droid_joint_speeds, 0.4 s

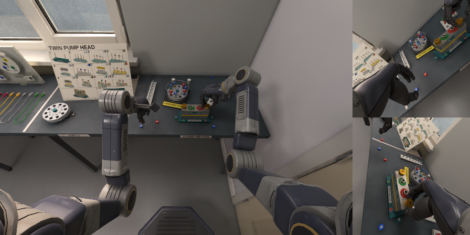R joints 2 44 6 70 27 -92 -52, 602 -156 103, 0 0 -100, 63 78 0, 20, tips 15 29 125, 25 63 126, 7 64 126, -10 40 66, -22 39 59. L joints -14 25 8 108 -3 -97 -3, 503 140 133, -1 1 -100, -99 13 1, 31, tips 15 -24 124, 24 -70 125, 6 -70 125, -10 -40 66, -21 -39 59. Torso joints 581. Base. Head 0 52. Camera 110 0 636, 61 0 -79, 0 -100 0

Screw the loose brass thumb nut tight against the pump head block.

[-0.39, -0.36, 0.01, 0.60, -1.08, 0.39, 1.87, 0.96, 0.003, 0.025, -0.009, -0.003, -0.007, -0.004, -0.001, -0.010, -0.007, 0.000, 0.000, -0.008, 0.002, 0.000, -0.008, 0.00, 0.00, 0.00, -0.01, 0.00, 0.00, 0.00, 0.68, 0.000, 0.000, 0.000, 0.000, 0.000, 0.000, 0.000, 0.000, 0.000, 0.000, 0.000, 0.000, 0.000, 0.000, 0.000, 0.000, 0.000, 0.000, 0.000, 0.00, 0.00]
